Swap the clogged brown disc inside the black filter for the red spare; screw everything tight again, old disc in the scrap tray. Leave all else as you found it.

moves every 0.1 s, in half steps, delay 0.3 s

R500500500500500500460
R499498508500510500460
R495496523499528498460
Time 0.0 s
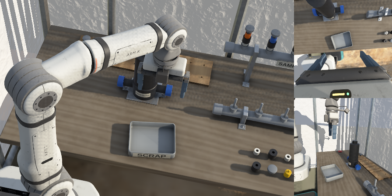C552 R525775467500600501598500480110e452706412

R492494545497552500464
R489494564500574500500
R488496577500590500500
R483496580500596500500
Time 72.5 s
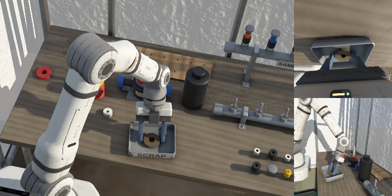C552 R523839467500592461600500498066e480717443

R500476500500500500510
R500450500
R499424498
R498412501
R492414506
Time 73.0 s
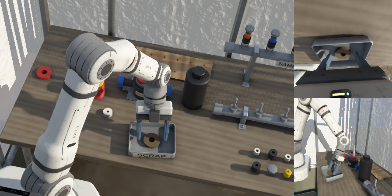C552 R523834467500592461600500498076e478715441

R484428512
R467452526498502501500
R447474540
R428490554500504500500
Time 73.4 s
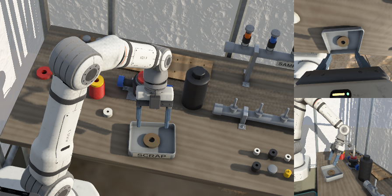C552 R521816468500592461600500498076e470711433

R413498564
R405500570500506500500
R400502573500506500500
R400502573501506502500
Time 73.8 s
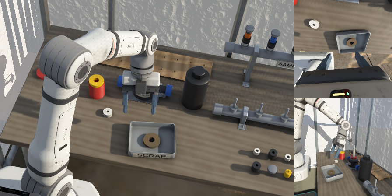C552 R507812479499592461600500496076e465711435

R401500575501506502500
R401502575501506502500
R398502574501506502500
R398502574500506500500
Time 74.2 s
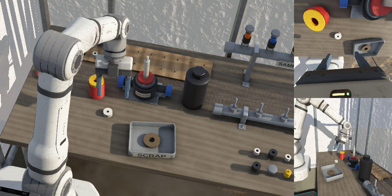C552 R485812495497592461600500492076e460712442

R400502576
R400502576501506502500
R400502576
R401502575501506502500
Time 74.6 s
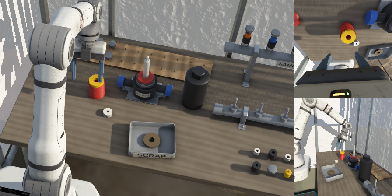C552 R463812511497592461599499489076e455716452

R404502573501506502500
R413506564501506502500
R428512554
R446534541500504500500
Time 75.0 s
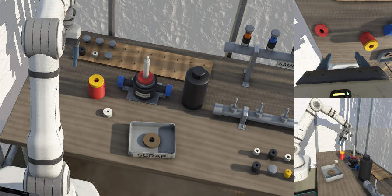C552 R442812526494592461599500485076e448722464

R462554529500506500500
R480570517
R492574506503504500500
R498560501
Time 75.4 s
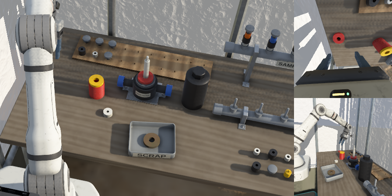C552 R429819535493592461598499482076e442729473

R500538500
R502520499
hold
hold
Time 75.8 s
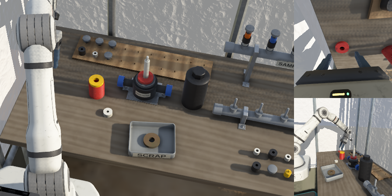C552 R428832536492592462598500480076e442733478

hold
hold
R496516498
R495532496
R496534498
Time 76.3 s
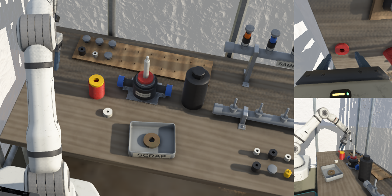C552 R428833536492592462598500480076e442733478

R499524498
R499512498
hold
hold
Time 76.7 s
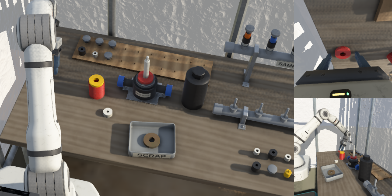C552 R427839536492592462598500480076e441735480

hold
R500500500500500500470
hold
hold
hold
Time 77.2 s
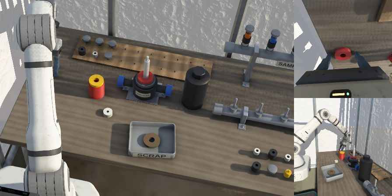C552 R427839536492592462598500480074e441735480

R500498500
hold
hold
R500500500500500500492
